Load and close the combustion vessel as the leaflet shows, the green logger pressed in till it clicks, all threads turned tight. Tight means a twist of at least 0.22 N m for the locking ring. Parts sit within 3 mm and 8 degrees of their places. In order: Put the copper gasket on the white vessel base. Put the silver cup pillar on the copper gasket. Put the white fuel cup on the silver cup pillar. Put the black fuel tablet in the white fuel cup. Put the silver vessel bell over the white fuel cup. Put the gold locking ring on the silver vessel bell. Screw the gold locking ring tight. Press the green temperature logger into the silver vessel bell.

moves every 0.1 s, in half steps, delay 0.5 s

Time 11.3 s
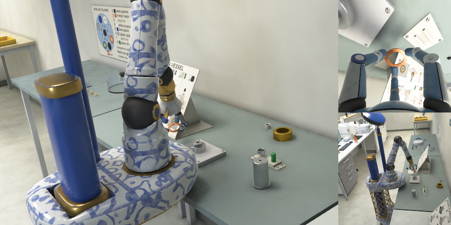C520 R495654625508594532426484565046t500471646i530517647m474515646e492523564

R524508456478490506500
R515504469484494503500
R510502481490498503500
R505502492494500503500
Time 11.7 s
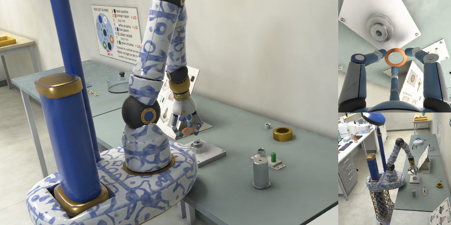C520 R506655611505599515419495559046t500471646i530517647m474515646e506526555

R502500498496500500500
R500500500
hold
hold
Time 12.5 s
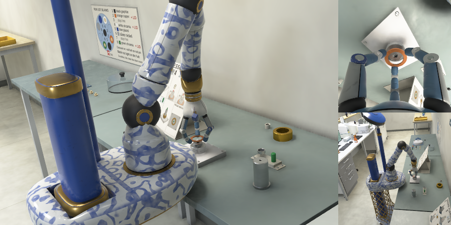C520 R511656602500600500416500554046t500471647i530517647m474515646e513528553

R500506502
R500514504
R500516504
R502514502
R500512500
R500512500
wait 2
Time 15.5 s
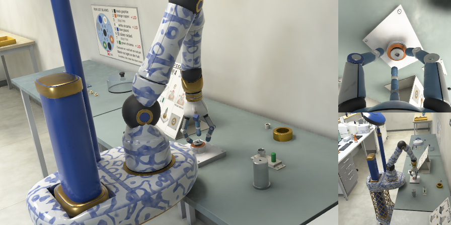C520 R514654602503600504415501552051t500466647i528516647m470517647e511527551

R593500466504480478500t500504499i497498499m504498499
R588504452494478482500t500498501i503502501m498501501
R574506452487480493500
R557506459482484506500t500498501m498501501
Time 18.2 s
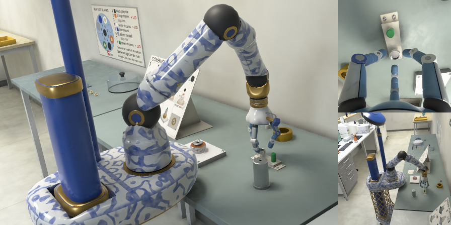C520 R564662582500600500400500509042t500471647i525514646m475514646e535544530

Rt500505500i496498500m504498500
Rt500505500i496497500m504497500
Rt500502499i498499499m501499499
Rt500505497i494496497m506496497
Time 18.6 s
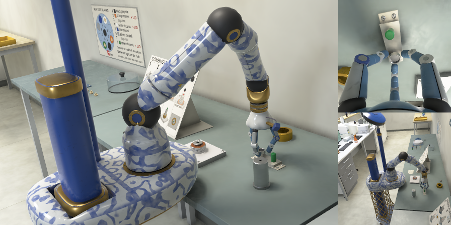C520 R564665582500600500400500509031t500477647i521512646m479512646e536545530

Rt500508496i490494495m510494495
R500496500t500509496i489493495m511494495
R500478500i489493495
R496462502
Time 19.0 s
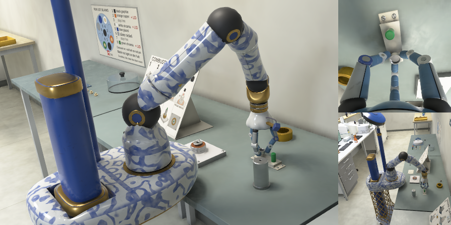C520 R564665582500600500400500509024t500481648i518511647m482511647e536545530

R487460509507500491500
R476464520515502483500
R464468527518502476500
R457468534520500474500
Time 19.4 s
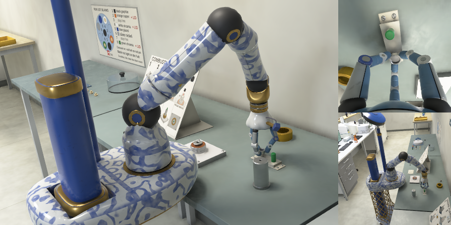C520 R564664582500600500400500509023t500482646i518510646m483510646e535544530

R447466541522500474500
R438468545522502478500
R424474551517502489500
R416482551510502501500
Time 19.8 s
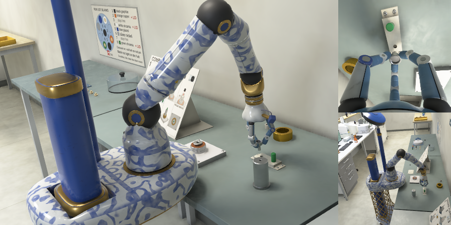C520 R560656585510599507401509511022t500482646i517510646m483510646e524534531

R411492540499502512500
R408502524488502519500
R409508514480502526500
R414510509478500528500
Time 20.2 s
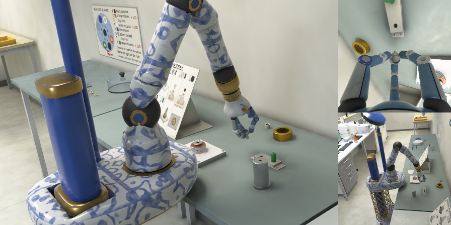C520 R548649595528594522404525514022t500482646i517510646m483510646e503522543

R426508506478500526500
R440508503480502522500
R458506502485500517500
R476502502491500511500
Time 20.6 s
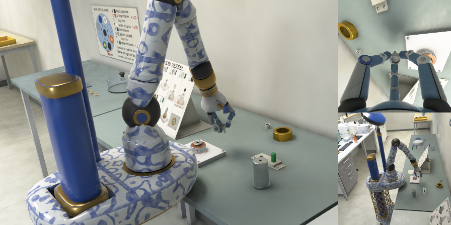C520 R528647602520596518403517515022t500482646i517510646m483510646e501522545

R488502499i489495495m511495495
R496500500498500504500
R498500500e512506495
R500500500e508504497
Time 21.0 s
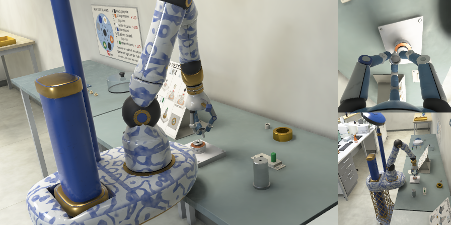C520 R513649602504600503401504515022t500482646i517510646m483510646e508525548

Re502500500
hold
hold
hold
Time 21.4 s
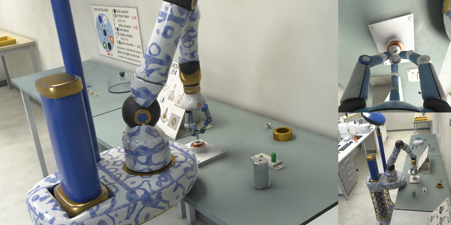C520 R510649602500600500401500514022t500482646i517511646m482510646e510526548

hold
R500506500502500500500
R502514498502500502500
R502514498
R500512500
R498512500t500507497i489494495m512496495
R500510500
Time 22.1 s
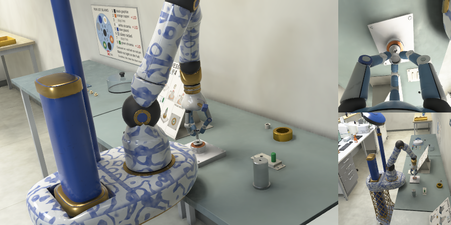C520 R510650602500600500401500514022t500482646i517511646m482510646e510526548

R502510498
R500508498
R498504500
hold
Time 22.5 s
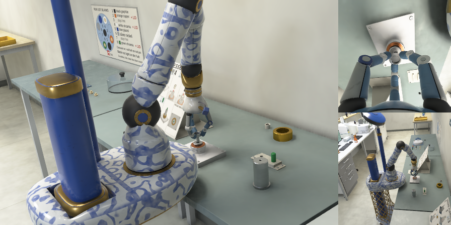C520 R510653602499600501401499514022t500482646i517511646m483510646e512528550

R500500500
hold
Rt500505498i492495496m509496496
Rt500502499i497498499m503499499
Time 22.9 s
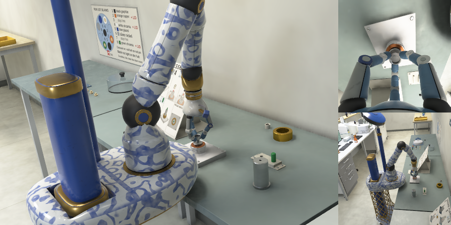C520 R510655602499600501401499514023t500482646i517511646m483511646e513528551

Rt500499500i500501500m499500500
Rt500499500i501501500m499501500
Rt500498500i501501500m498501500
Rt500498500i502501500m498501500
Rt500493500i505503500m495503500
Rt500493500
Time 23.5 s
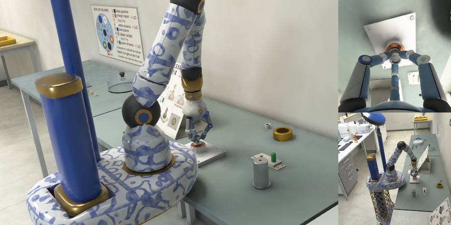C520 R510655602499600501401499514024t500481646i518511647m482511647e513528551

Rt500494500i504501500
Rm498500500
hold
hold
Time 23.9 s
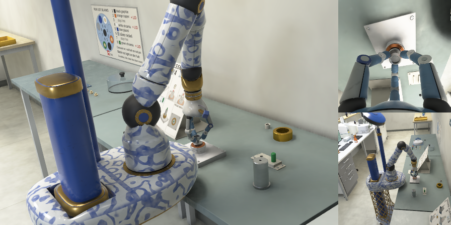C520 R510655602499600501401499514031t500478647i521513647m479513647e513528551

R502478500t500502500i498499500m502499500
R506458503504500498500t500504499i495497498m505498498
R523462510511500491500t500502500i498499500m502499500
R540476521521502484500t500503499i496498499m503498499
R551486528524502480500t500500501i501501501m499500501
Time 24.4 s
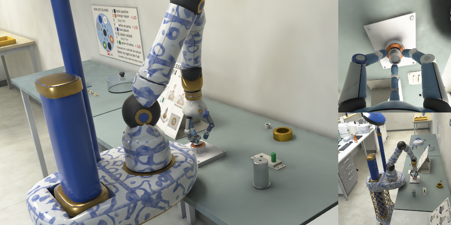C520 R510655602499600501401499514040t500472647i524514647m476514647e513528551

R559488531526502478500
R570492538528502478500
R578498544526502478500t500499500
R582504549519502482500
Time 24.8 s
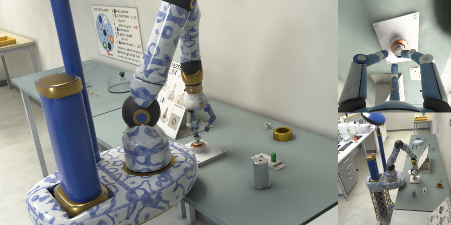C520 R515648605505599509401504515033t500475646i521512646m479512646e506524546

R585506551513502487500e527522540
R589508551507502489500e547530532
R589510553501502494500e566540522
R591514554496504498500e583556513
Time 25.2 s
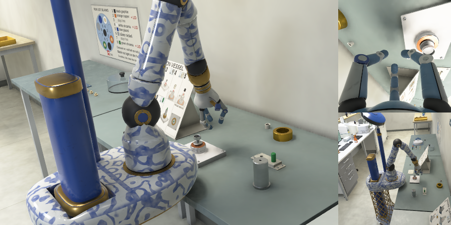C520 R531647614521594528403517519034t500475647i522513647m478512647e502523550

R593518554490504503500
R591520552485502511500
R585524551479502518500
R576528548476502520500
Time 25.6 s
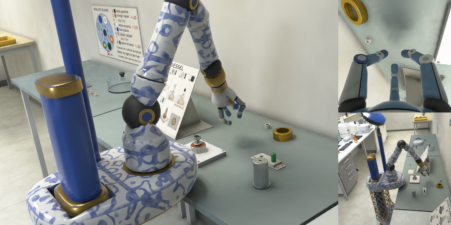C520 R550649626527591533405522521035t500474647i522513647m478512647e514530556

R566532543476502522500
R553530536478502520500
R543526528481502516500
R528520520487502511500
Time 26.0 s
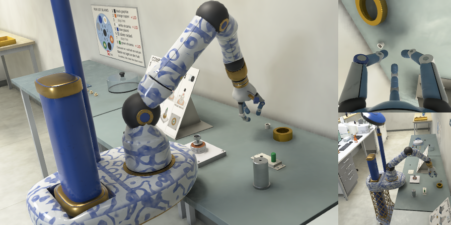C520 R569653637520596521403515520035t500474647i522513647m478512647e535549559

R515512511492500505500
R508506505496500500500
R504502502498500500500
hold
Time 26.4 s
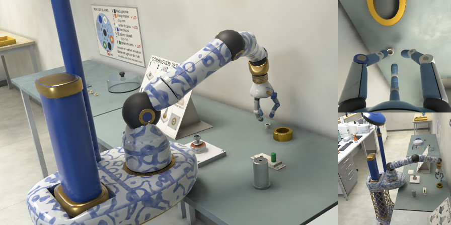C520 R581660645503600504402502520035t500474647i522513647m478512647e542573573

hold
hold
hold
R500500500
